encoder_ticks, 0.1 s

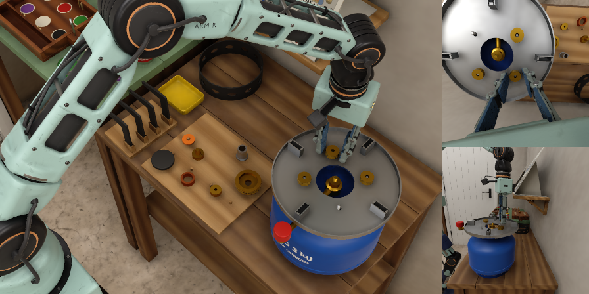R joints 2 46 -24 79 20 59 131, 594 -162 242, 0 0 -100, -34 94 0, 34. Torso joints 390. Camera -5 -518 1214, 38 43 -82, 73 -68 -2
2065,2570,1779,2946,2274,2723,3541,34,390

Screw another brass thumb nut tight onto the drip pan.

2108,2559,1850,2944,2213,2715,3258,34,390
